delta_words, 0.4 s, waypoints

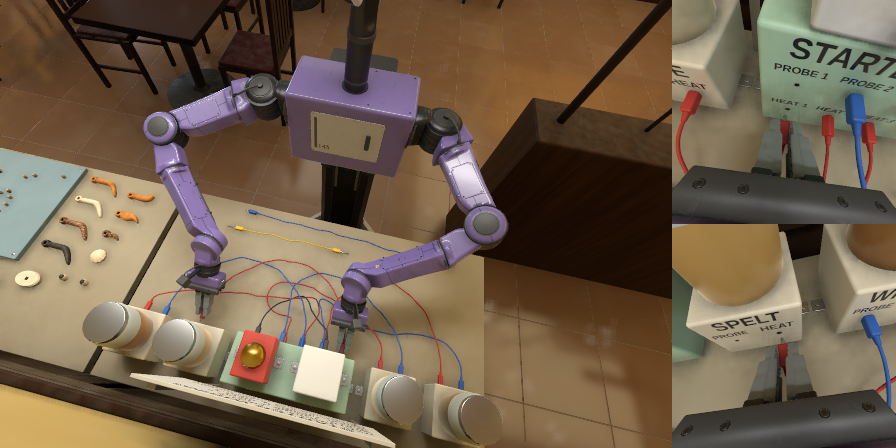R -339 932 208, -16 70 -69, -97 0 23, 12. L 68 934 113, -16 70 -69, -98 0 22, 12. Base. Camera 993, 5 88 47, 100 -5 0

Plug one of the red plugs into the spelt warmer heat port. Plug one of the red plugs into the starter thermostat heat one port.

R down 2 near 12 tipaway 0 close 12 L left 4 down 2 near 11 tipaway 0 close 12 B500500500
